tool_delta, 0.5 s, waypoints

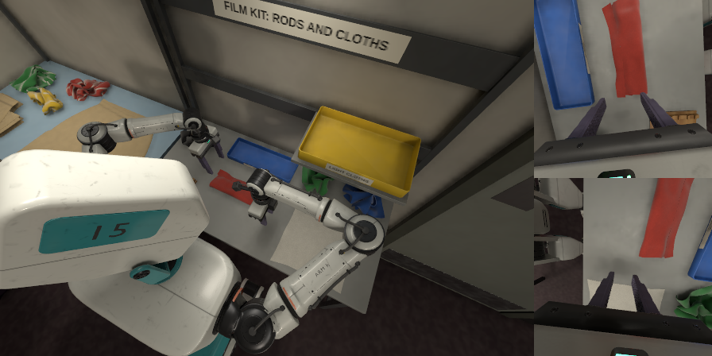R -8 863 322, 7 100 -3, 44 0 90, 41. L -231 878 572, 12 99 -6, -44 0 -90, 80. Base. Camera 973, -1 87 49, 100 1 0

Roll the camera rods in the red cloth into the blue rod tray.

R427465503500508500505 L501509498500494500505 B500500500
